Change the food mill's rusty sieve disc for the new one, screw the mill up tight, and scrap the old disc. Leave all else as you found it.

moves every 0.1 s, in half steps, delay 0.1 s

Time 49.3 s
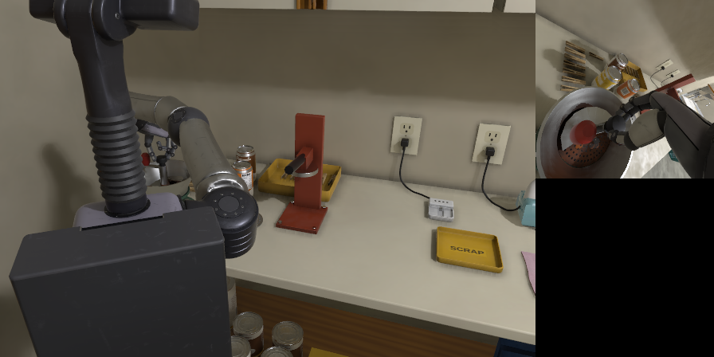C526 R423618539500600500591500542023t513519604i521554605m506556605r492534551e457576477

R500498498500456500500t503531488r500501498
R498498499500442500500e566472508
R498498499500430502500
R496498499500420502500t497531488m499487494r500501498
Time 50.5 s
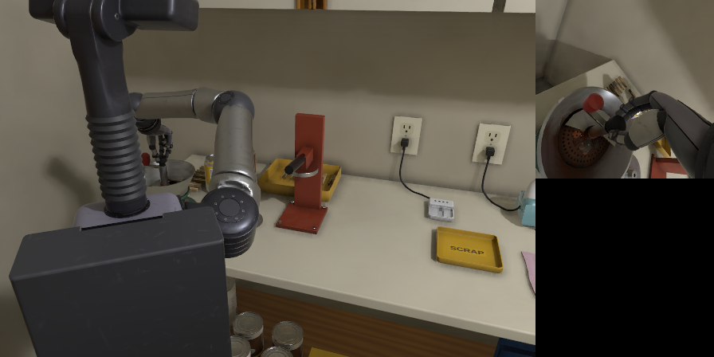C526 R423618539500600501531499595023t511520604i521554605m504556605r491536547e482568479

Rt501530489m500484493
R503498497500488500500t501527491i497485495m500485494
R503498497500466500500t501524492i497487495m500487495
R503498497500438500500t501523493i497488496e558510502
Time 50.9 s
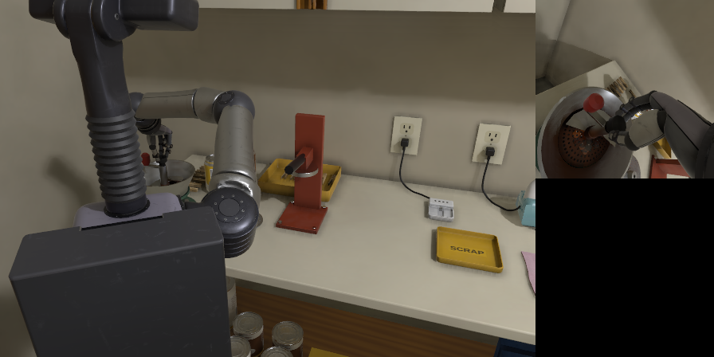C526 R423618539500600500529500596023t511519604i521554605m505556605r491536547e482568479

R503498497500412500500t501522493m500488496
R505498497500394500500t501521494i498488496m500489496
R505498497500384500500i498489496e579538501
R506498499500380500500t500520494
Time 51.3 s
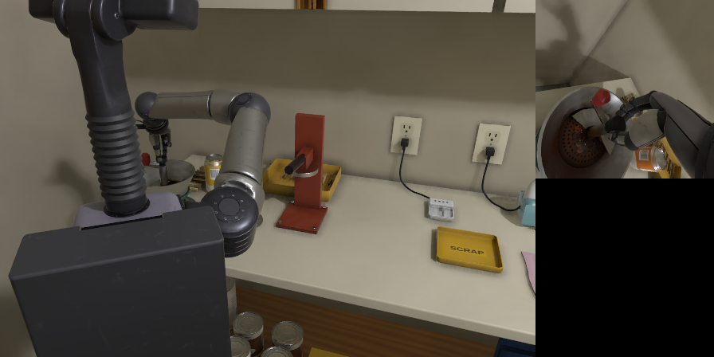C526 R422618539500600500489500599023t511519604i521554605m505556605r491536547e492569479

R506498499500378500500
R506498499500378502500e528562514
R506498500500380502500t501519495m500489496
R504498501500378502500
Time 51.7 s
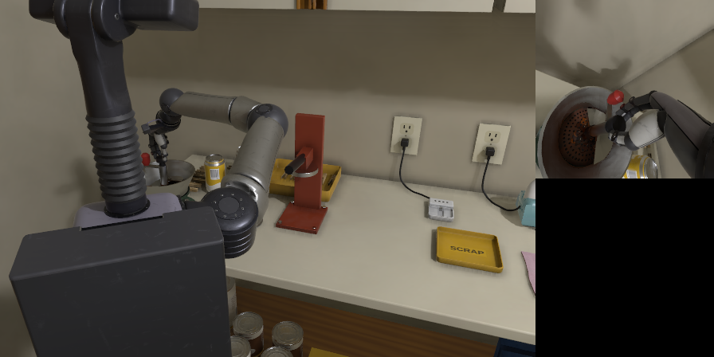C526 R422618538501600499430501572023t511519604i521555605m505557605r491536547e500577480

R504498501500378502500
R504498501501384504500
R504498501499398504500
R504498501499422502500
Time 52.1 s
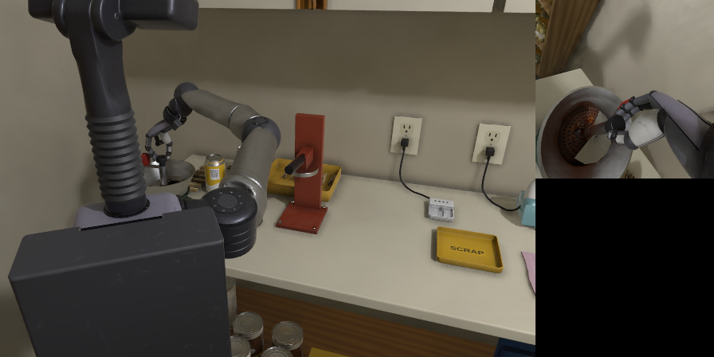C526 R423618538501600500401501514024t513519604i521555605m505556605r491536547e495584483

hold
R502498501500478500500
hold
hold
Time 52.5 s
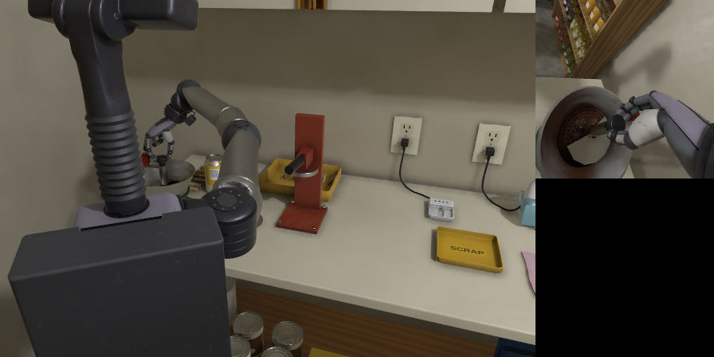C526 R423618538500600500402500482024t514520604i521555605m505557605r491536547e485586485

hold
hold
R502500501500502500500t499509498i499494498m500495498
R502502500500506500500t500501500i500499500m500499500
R504502499500514500500t500499500i500502500m500501500e521510503
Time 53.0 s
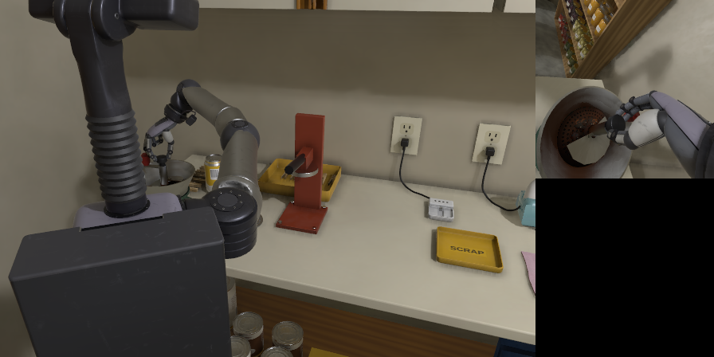C526 R423618538500600500402500480024t514519604i521556605m505557605r491536547e484586485

R502502500498526500500t500497500i500503500m500502500
R502502500498554500500t500496500i500503500m500503500
R502500500500586498500i499505500m500504500r500499502
R499498496500614500500t499499500i498505500r500498505e584444473
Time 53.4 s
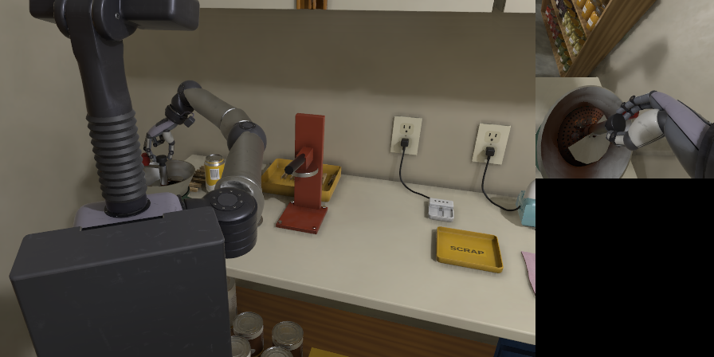C526 R423619539500600500400500493030t514516605i522560606m505560605r491536547e489587484

R496496493500630502500i498503500r500498506e560396458
R493498489501638504500i499500500e513356445
R496500493501642504500r500500503e457334434
R503500497500646502500r500500502e411346431
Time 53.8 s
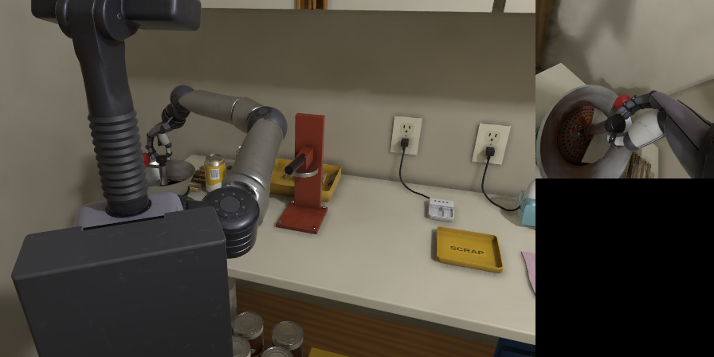C526 R422619538501600500416501555035t513515605i519564606m505563606r492534553e499574479

R509498502500650502500
R509496504502656501500r500500501
R507494504504660499500e350464461
R503494503504664499500
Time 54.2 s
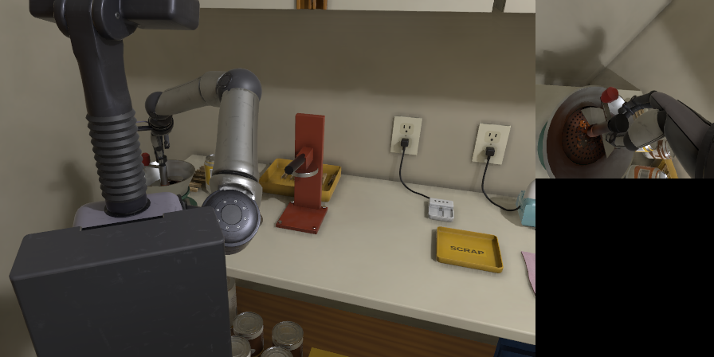C526 R423619538500600498481502598035t513515605i519563606m505563606r492534555e483553469

R498496500504664499500
R495498497503656497500
R492500494501636498500t500501500e388600524
R490500492500602498500
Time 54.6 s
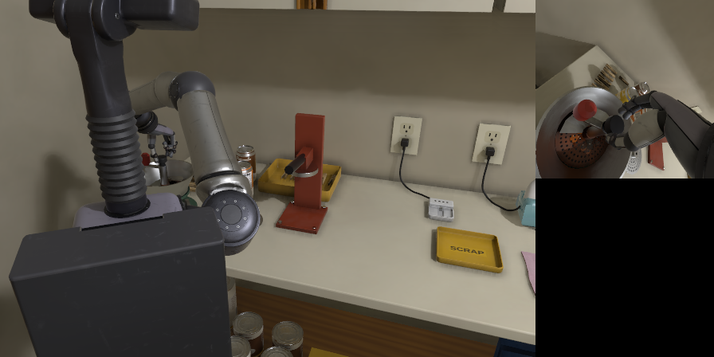C526 R424618539500600500564500577037t511514605i519563606m505563606r492534555e460556467

R494504491498562500500t501503500
hold
R498500492500512500500t500501500
hold
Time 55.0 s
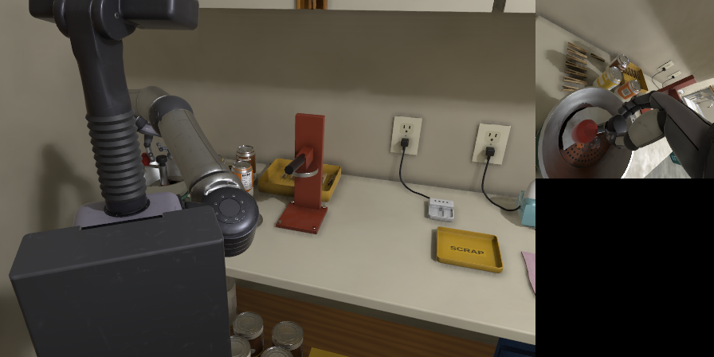C526 R423619539500600500590500543034t512516605i519563606m505563606r492534555e450568470

hold
R500500498
Rt500505500i500494500m500494500
R501498498500498500500
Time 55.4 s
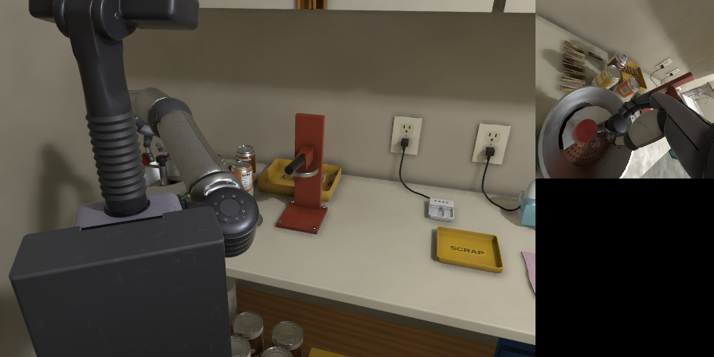C526 R423619538500600500592500540034t512516605i519563606m505563606r492534555e449569470

R501498498500496500500t500505500i500494500m500494500
R501498498500492500500t500503499i500498499m500498499
R500498498500484500500t501511497i500495498m500495498r500500499
R500498498500470500500t501519495i499491498m500492497r500500497
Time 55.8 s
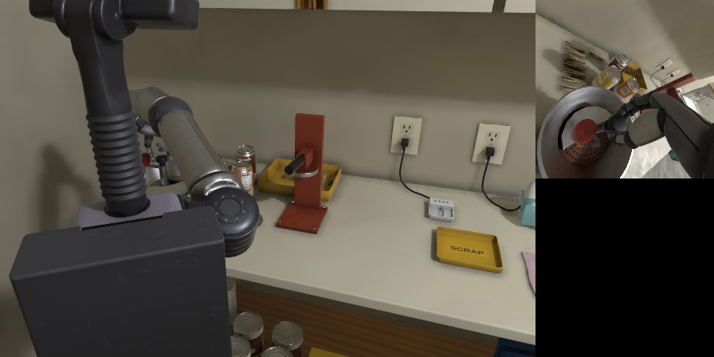C526 R423619538500600500591500541027t513519605i520558606m505559606r492534555e450568470

R500498498500450500500t501521494i499490498m499491497
R501498498500424500500m499490497
R501498498500396500500i499490497r500500498e582424482
R501498498500372500500t501521494r500500498
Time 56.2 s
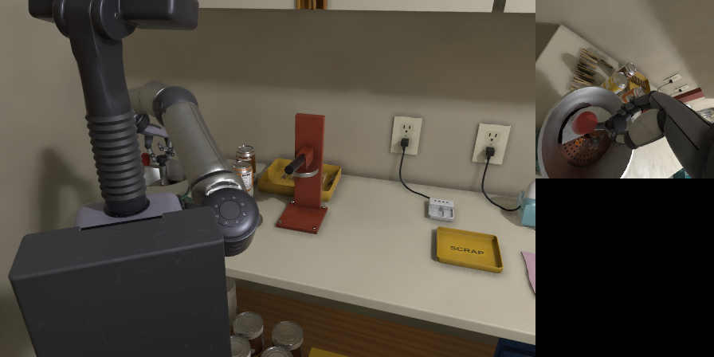C526 R423619539501600500582500557025t513520604i520557605m505558605r492534553e455561468

R501498498498356500500r500500498
R499498496498348500500e642474508
R499498496500346502500m500492497r500501498
R499498496500350502500e652546539
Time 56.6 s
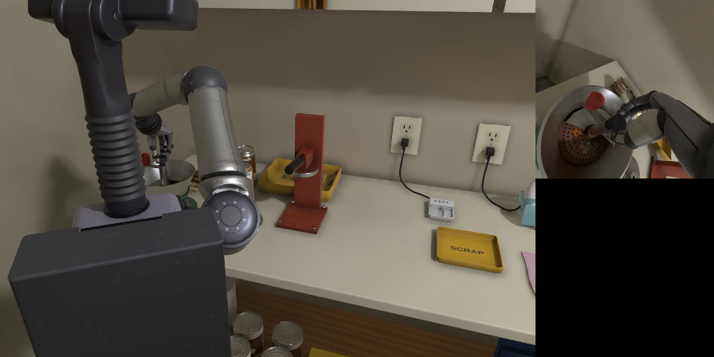C526 R423619539501600499518501598024t513520605i520557605m505557605r492534550e472551467

R499498496502354501500
R500498498502358501500r500501498e612610555
R502498500502362501500
R502496501500360502500
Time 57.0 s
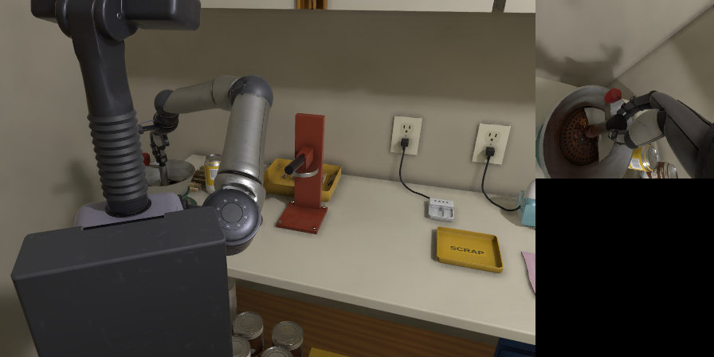C526 R423619538501600499441501581024t512521604i520557605m505558605r492535548e493560474

R502498501500358502500
R500498500499364504500
R500498500499378504500
R500498498499412504500
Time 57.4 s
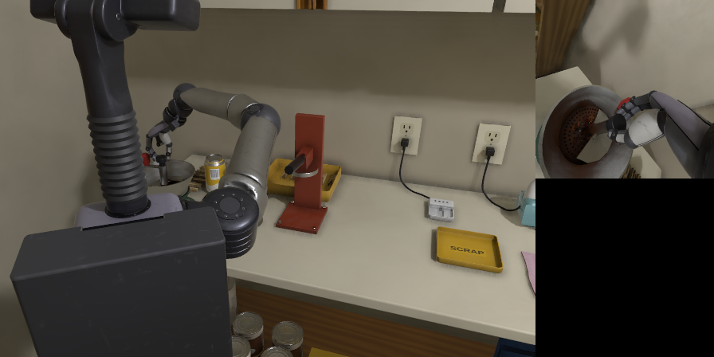C526 R423619538502600500402502519024t513520605i520557605m505558605r491536547e494577481

R500498498
R500498498500478502500
hold
hold
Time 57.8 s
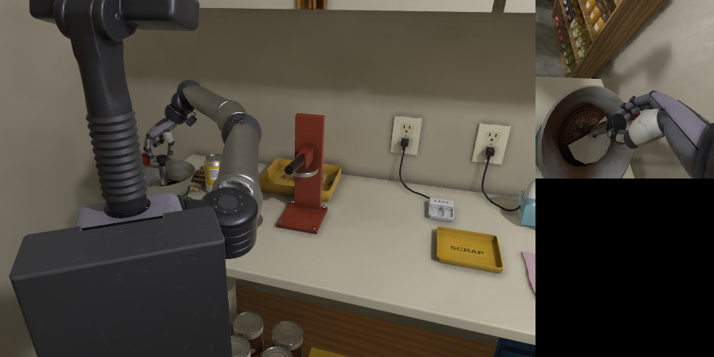C526 R423619538500600500402500481024t514521605i520558605m505558605r491536547e485582484

hold
R500498498500502500500t499517495i499491498m500492497
R500498498500504500500t499507498i499496499m500497499
R500498498500512500500t500499500i500501500m500501500
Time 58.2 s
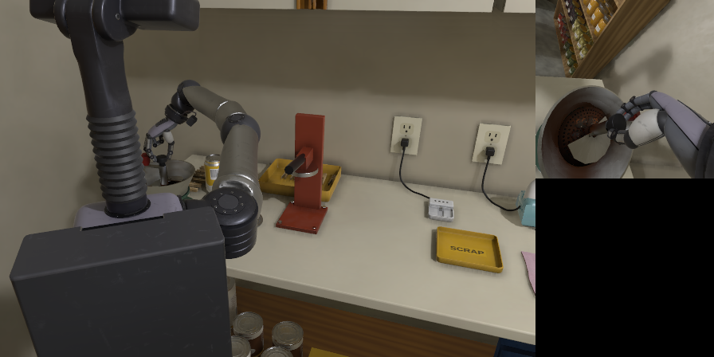C526 R423619538499600500402499481025t514520605i520558605m505558605r491536547e484582484

R500498498500526500500t500498500i500502500m500502500
R500498498500554500500t500497500i500503500m500503500e561482489
R500498498500584500500t500496500i500504500m500504500
R499498496500608500500m500503500
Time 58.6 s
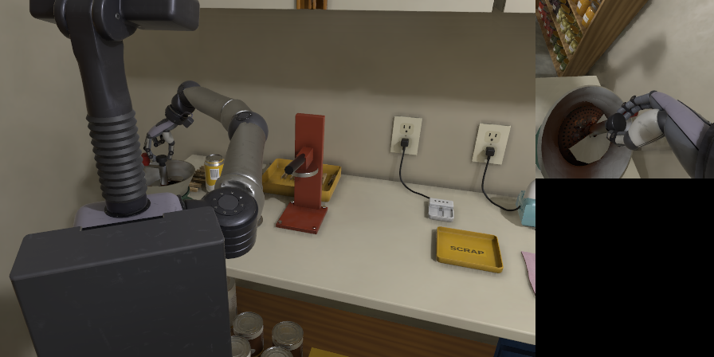C526 R423619539500600500400500498031t513517605i520561605m505561606r491536547e489581483

R499496494500624500500e552424462
R496496493500630502500i499500500r500499503
R494498493501634504500t499500500i500499500r500499504
R497498495501636504500t499501500m500499500r500499504
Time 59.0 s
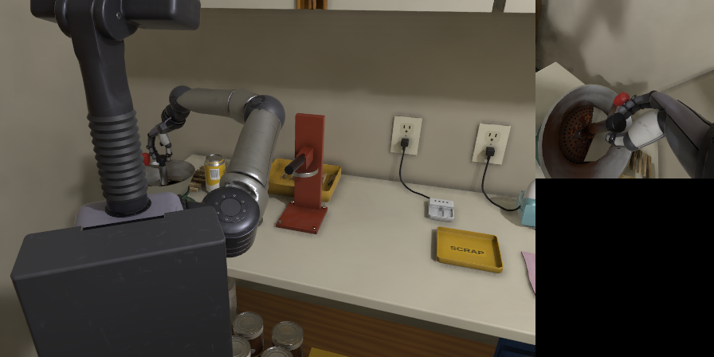C526 R423619538502600500420502560036t513515605i520563605m505563606r492535549e498570478

R500498498502642501500r500499505
R502496500502650501500r500499504
R500494502504658499500
R500494502504662499500r500500502
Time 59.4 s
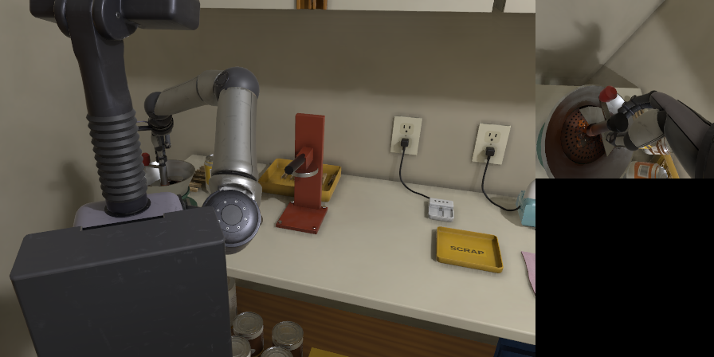C526 R423619538500600498485502599034t513516605i520562605m505563606r492534554e485553470

R499494502504664499500r500500501e348536492
R496496499504660499500
R493498496502642500500
R492500492500616500500
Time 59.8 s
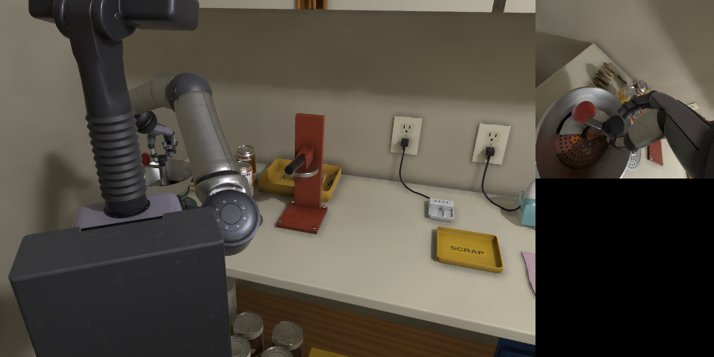C526 R424618539500600500567500574036t511514605i520562605m505563606r492534555e461555467

R491502490500576500500t502503500
R494502491
hold
hold
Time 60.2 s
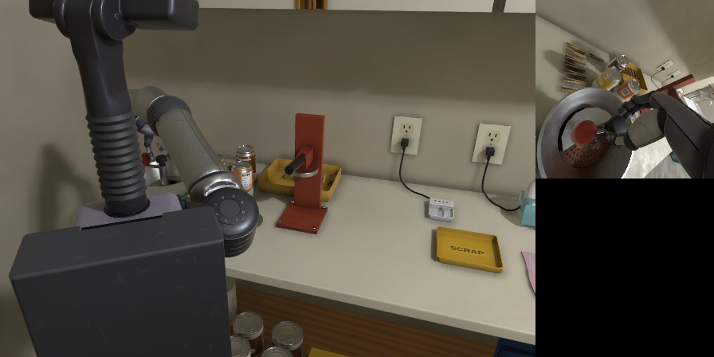C526 R423618539500600501591500541034t513516605i520562605m505563606r492534555e449567469

hold
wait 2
Rt500501500i500499500m500499500
Rt500505500i500495500m500494500
R501498498500498500500t500505500i500494500
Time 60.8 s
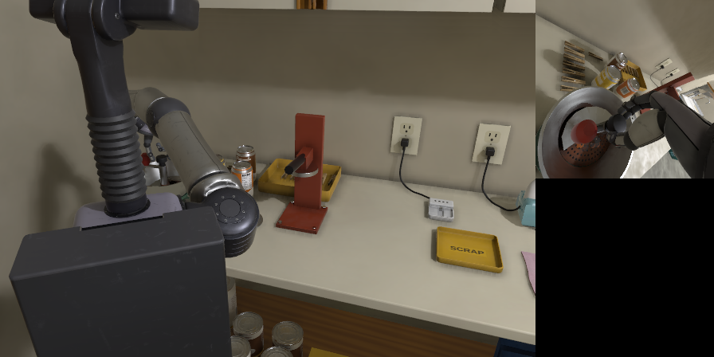C526 R423618539500600500592500540032t513517605i520562605m505562606r492534555e449568469

R501498498500494500500t500505500i500494500m500494500
R500498498500488500500t500504499i499498499m500498499
R499498496500476500500t501512497i499496499m500495498r500500498
R500498498500460500500t501520494i499492497m500492496e533458492
